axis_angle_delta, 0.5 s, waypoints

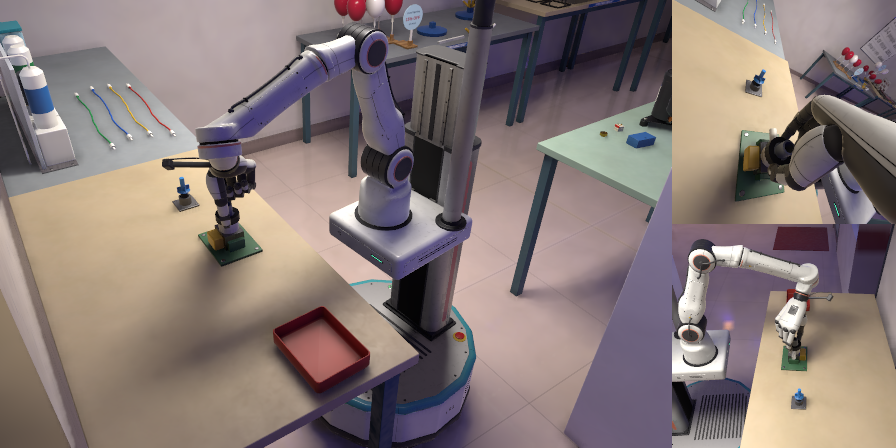R 515 -103 99, -1 1 -100, -57 -82 -1, 32, tips 22 29 176, 21 103 178, 9 62 102, -14 57 92, -30 56 83. Base. Camera 1058 938 866, -54 -62 -57, -76 65 1

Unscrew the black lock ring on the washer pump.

position: -0.1 -0.2 0.1; rotation: 0.00 -0.01 1.00 50.4; gripper: 1.7; thumb: 0.2 3.3 -0.8; index: 0.4 -3.0 -0.8; middle: 0.0 0.0 -0.8; ring: 0.0 0.1 -0.8; little: 0.1 0.2 -0.7
base: 0.1 0.0 0.0
